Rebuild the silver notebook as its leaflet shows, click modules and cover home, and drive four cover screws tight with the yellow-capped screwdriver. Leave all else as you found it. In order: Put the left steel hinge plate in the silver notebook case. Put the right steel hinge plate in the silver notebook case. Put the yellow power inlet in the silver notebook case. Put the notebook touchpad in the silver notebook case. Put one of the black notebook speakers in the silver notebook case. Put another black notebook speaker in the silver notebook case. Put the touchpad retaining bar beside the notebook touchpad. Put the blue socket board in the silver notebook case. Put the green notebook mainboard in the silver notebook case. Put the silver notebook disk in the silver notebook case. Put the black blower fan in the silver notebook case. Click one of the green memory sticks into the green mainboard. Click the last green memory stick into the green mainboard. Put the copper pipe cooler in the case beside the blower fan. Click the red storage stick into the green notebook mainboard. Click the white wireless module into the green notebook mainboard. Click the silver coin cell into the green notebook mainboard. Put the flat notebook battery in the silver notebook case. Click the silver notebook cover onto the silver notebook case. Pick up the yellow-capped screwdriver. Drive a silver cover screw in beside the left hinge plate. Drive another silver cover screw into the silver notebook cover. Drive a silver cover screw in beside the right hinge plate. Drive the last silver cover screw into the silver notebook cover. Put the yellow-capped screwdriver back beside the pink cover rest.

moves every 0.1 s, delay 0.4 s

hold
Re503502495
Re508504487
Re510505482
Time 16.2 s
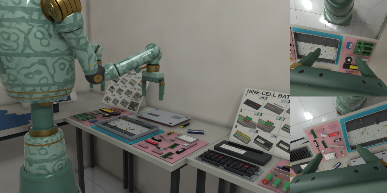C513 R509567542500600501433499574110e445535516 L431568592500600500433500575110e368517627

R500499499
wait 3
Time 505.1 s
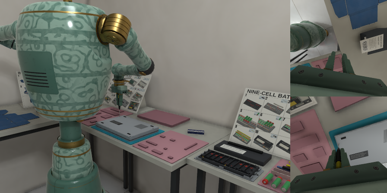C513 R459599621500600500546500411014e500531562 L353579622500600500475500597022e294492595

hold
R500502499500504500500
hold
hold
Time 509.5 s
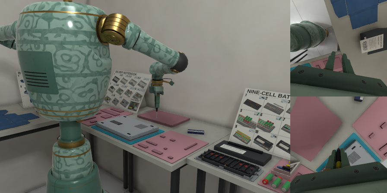C513 R525594592500600500496500400014e538521524 L353579622500600500475500597022e294492595

R551500477500543499500
R550500477500542499500
R545499480500540499500
R539500483501537500500
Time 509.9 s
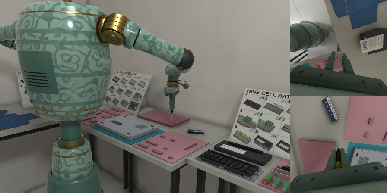C513 R544594584500600500444500417014e542517514 L353579622500600500475500597022e294492595

R528506488501524500500
R516511492500511500500
R506514497
R502513499
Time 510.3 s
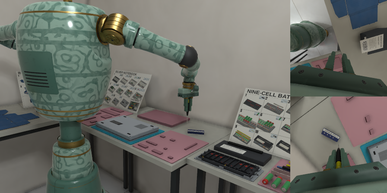C513 R564595574500600500406500467014e544515509 L354579622500600500475500597022e294492595

R500508500
hold
hold
hold
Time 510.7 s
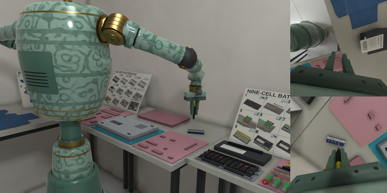C513 R567600573500600500404500472014e543517511 L353579622500600500475500597022e294492595

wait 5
R500503501
R499505501
R499505501
R500504500500501499500
R500504500
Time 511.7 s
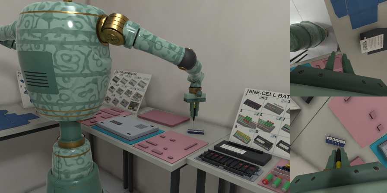C513 R567601573500600500404500472014e543518511 L353579622500600500475500597022e294492595

R500503499
hold
hold
R500501500
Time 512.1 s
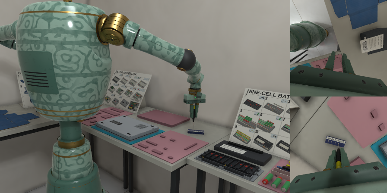C513 R567603574501600500404500473014e542519512 L353579622500600500475500597022e294492595

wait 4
R500500499
R500499500e501496501
R500498500
hold
R500498500
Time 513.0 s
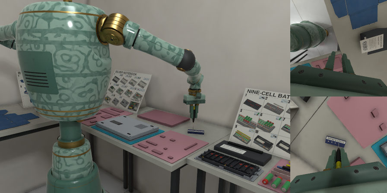C513 R567603574501600500404501473014e542519512 L353579622500600500475500597022e294492595

R500497500
R500496500
R500496500
R500497500
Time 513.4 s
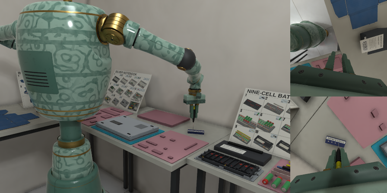C513 R567603574501600499404500472014e542518512 L353579622500600500475500597022e294492595

hold
R500499499
hold
hold
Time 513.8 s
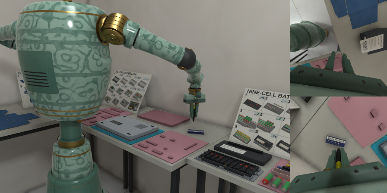C513 R567602574501600500404501472014e543517512 L353579622500600500475500597022e294492595

hold
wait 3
R500501500
R500502500
R500503500
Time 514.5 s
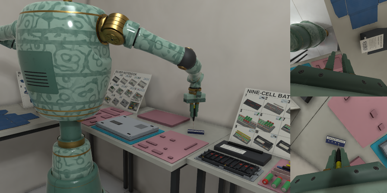C513 R567601573501600500404500472014e543517512 L353579622500600500475500597022e294492595

R500503500
R500503500
R500502499
hold
hold
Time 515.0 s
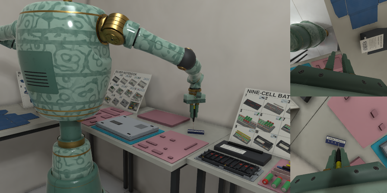C513 R567603574501600500404500472014e542518512 L353579622500600500475500597022e294492595

hold
R500500500
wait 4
R500499500
R500498500
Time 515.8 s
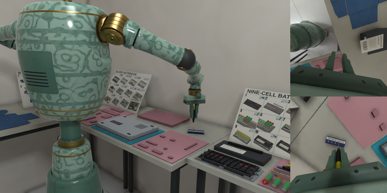C513 R567603574501600500404500472014e542518512 L353579622500600500475500597022e294492595

hold
R500498500
R500497500
R500496500
R500496500
R500497499
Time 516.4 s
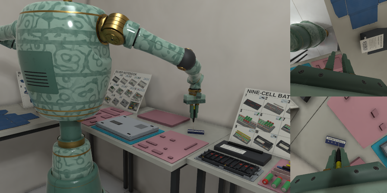C513 R567603574501600500404500473014e542518512 L354579622500600500475500597022e294492595

hold
hold
hold
hold
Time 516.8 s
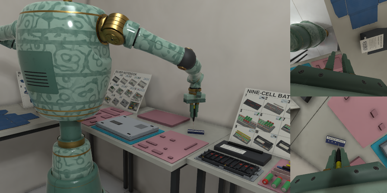C513 R567601574501600500404501473014e543517512 L353579622500600500475500597022e294492595

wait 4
R500492500
R500485500
R500482500501500501500
R500484500
R499490500
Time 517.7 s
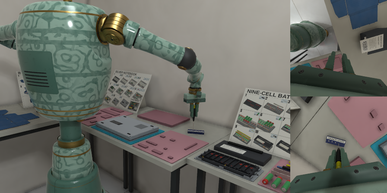C513 R567600573501600500404501472014e543516511 L354579622500600500475500597022e294492595

hold
hold
hold
B497502500
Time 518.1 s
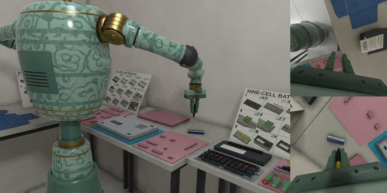C513 R567594574500600501404500472014e544514509 L353579622500600500475500597022e294492595

B490507499
R499499499 B481514498
R498497498500500499500 B475519498
B474520499
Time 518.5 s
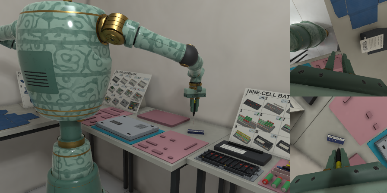C513 R567594574500600500404500472014e544514509 L353579622500600500475500597022e293492595

B478518499
B487511499
R502502501
hold
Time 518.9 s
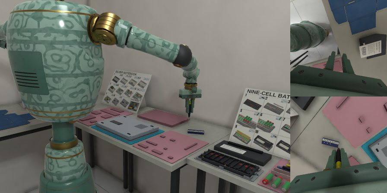C513 R556594567500600500404500473014e534514503 L343579617500600500475500597022e283492590

hold
hold
hold
hold
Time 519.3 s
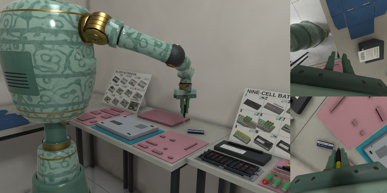C513 R553594565500600500404500473014e530514501 L340579615500600500476500597022e280492589

hold
hold
hold
hold
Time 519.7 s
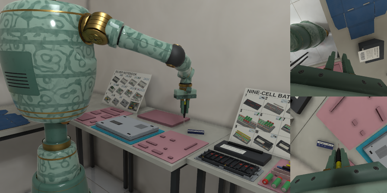C513 R553594565500600500404500473014e529514501 L339579615500600500475500597022e280492589

R490499502
R478500505
R464500507
R453499509
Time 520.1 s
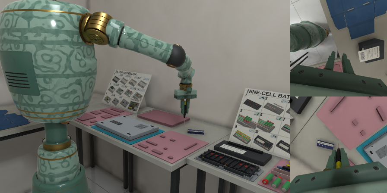C513 R553594565500600500404500473014e530514501 L339579615500600500475500597022e280492589

R447499511
R445499512
R445500511
R445499512
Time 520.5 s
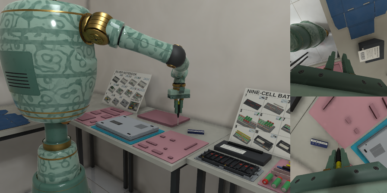C513 R536594569501600500404501473014e529514500 L339579615500600500475500597022e280492589

R445499511
R445499511
R445500511
R446500512
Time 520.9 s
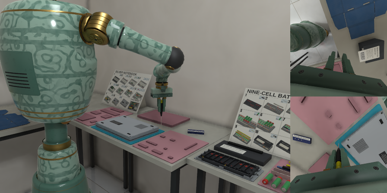C513 R516594573501600500404501473014e528517505 L340579615500600500475500597022e280492589

R445500511
R445499511501500501500
R445499511
R445499511
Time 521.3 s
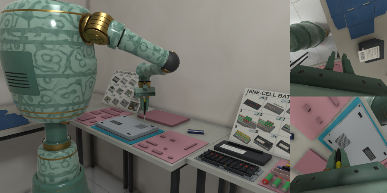C513 R493594578501600500404500473014e524522515 L340579615500600500475500597022e280492589

R445499511
R445499512
R445499511
R446499510
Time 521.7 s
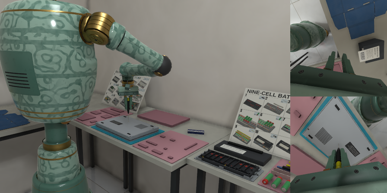C513 R470594583500600500404500473014e516527528 L340579615500600500475500597022e280492589

R448499510
R451499510
R461500508
R474501505
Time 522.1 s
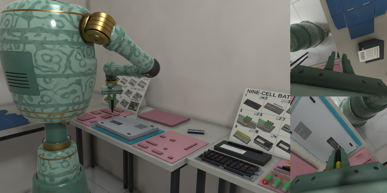C513 R447593588500600500404500473014e503531542 L339579615500600500475500597022e280492589

R487501502
hold
hold
hold
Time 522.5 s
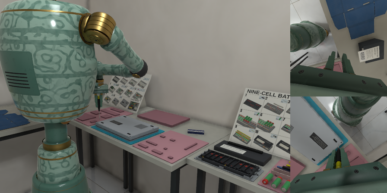C513 R429594592500600500404500473014e490532551 L339579615500600500476500597022e280492589

hold
Re502490506
Re504481512
R500499500e504477514
Re503483510
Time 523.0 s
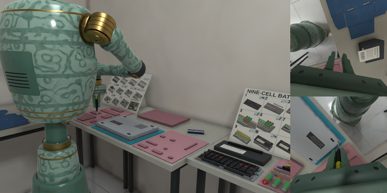C513 R429594592500600500404500473014e489532551 L339579615500600500475500597022e280492589

hold
hold
hold
R501500498500478500500
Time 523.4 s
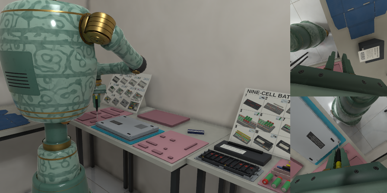C513 R429594592500600501404501473014e491525556 L339579615500600500475500597022e280492589

R501501497500455500500
R501501498500445500500
R501501500500445499500
R500500500500445499500
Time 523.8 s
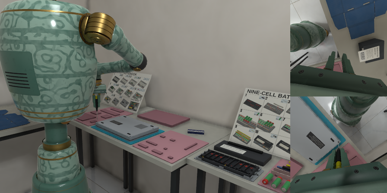C513 R429594592500600500405500470014e491524556 L339579615500600500476500597022e280492589

R500500500500445500500
R500500500500445500500
R500500500500445499500
R499500500500444499500
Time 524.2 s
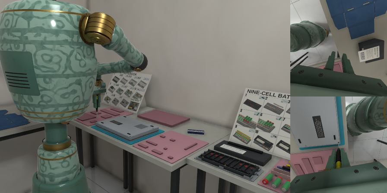C513 R430594591500600500463500407014e491524555 L339579615500600500475500597022e280492589

R499500500500444499500
R500501500500445499500e499504498
R500501500500445500500
R500500500500445500500
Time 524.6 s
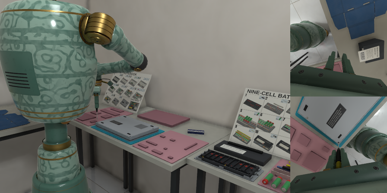C513 R429594591500600500542500409014e491524556 L339579615500600500475500597022e280492589

R500500500500445500500
R499500499500445500500
R499500499500444500500
R500500499500444500500
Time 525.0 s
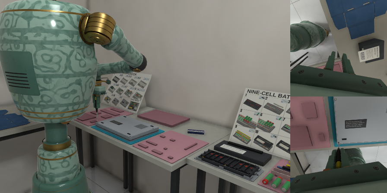C513 R429595591500600500595500468014e491525555 L340579615500600500475500597022e280492589

R500500500500445500500
R500501500500445500500
R500500500500449500500
R500500499500467500500
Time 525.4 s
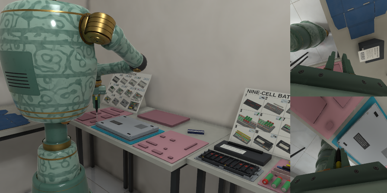C513 R429595591500600500588500547014e491525555 L339579615500600500475500597022e280492589

hold
R500500500500498500500
hold
hold
